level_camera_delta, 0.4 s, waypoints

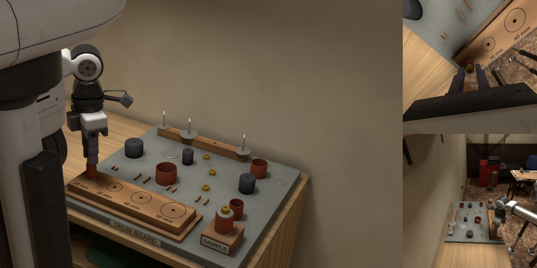R -219 539 900, 0 100 0, 52 0 -85, 26. Base. Camera 1455, 3 46 89, 100 -7 0

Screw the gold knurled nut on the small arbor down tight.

R500500500501393500500 B500500500
